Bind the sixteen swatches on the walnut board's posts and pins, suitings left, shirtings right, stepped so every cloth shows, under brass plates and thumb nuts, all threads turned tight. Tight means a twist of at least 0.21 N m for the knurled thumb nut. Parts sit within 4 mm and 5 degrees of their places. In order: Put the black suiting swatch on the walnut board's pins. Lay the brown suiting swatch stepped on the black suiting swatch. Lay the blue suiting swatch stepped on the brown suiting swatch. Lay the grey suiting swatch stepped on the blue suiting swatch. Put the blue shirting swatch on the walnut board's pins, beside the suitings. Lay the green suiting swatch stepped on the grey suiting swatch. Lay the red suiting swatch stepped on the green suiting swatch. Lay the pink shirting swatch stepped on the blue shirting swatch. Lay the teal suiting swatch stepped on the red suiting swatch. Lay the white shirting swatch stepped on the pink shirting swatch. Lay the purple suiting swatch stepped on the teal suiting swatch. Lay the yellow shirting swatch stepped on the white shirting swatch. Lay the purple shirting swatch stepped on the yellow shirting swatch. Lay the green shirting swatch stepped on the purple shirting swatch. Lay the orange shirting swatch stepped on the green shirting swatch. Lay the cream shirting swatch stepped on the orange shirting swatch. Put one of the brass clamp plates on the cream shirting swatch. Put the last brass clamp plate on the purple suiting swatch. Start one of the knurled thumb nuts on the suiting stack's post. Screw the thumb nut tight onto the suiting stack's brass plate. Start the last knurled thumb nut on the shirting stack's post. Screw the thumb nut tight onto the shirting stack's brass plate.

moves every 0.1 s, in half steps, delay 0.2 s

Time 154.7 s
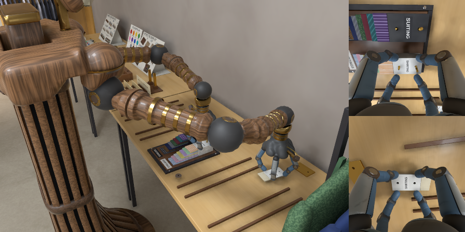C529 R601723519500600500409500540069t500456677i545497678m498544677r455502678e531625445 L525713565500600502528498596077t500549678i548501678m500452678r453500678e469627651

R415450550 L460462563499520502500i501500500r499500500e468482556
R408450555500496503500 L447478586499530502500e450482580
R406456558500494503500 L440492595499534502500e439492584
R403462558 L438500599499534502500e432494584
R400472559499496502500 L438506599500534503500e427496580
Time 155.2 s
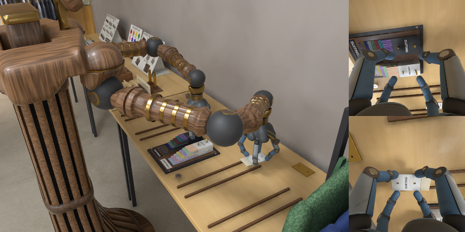C529 R584711529501600500407501538069t500456677i545497678m498544677r455502678e530616442 L518703575501600501540499592092t500556679i556500679m500444678r444500679e461620665

R399482560500494503500 L438508599502536501500e423494575
R399490560500494503500 L438510599502536501500e419492571
R396498561500496503500 L438514599500534503500e410498569
R399500560500496503500 L439516600500534503500e406498564
R403502558500496503500 L438520599500534503500e407492557
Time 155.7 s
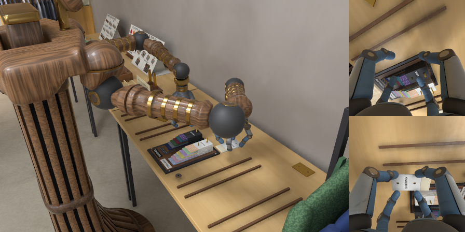C529 R557703546501600500406501533069t500456677i545497678m498544677r455502678e533613447 L502704603501600501569499573092t500556679i556500679m500444678r444500679e439618688

R414502552499496502500 L439522597500534500500e406494548
R428500543500496500500 L439520597500534500500e401490544
R445502531 L440524595500532500500
R461500520502498501500 L444524591502532501500
R479500511 L448520579502528501500
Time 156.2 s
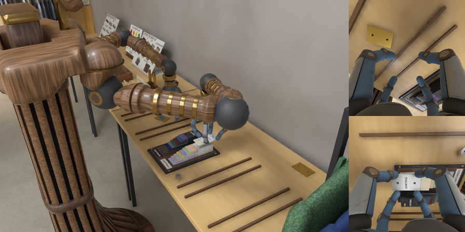C529 R531703561501600500405501530069t500456677i545497678m498544677r455502678e538615460 L485710630501600500589499545092t500556679i556500679m500444678r444500679e411616704

L458516566500524500500
L468514551500518500500e455488508
L477508535502512501500e473492505
L486504517502506501500e488496503
R498498499
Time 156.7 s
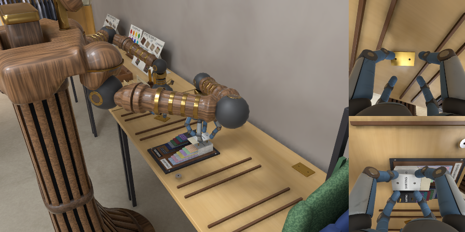C529 R524704565500600500404500529069t500456677i545497678m498544677r455502678e539616463 L471716654501600500598500518092t500556679i556500679m500444678r444500679e389613711

hold
hold
L498498499
hold
hold
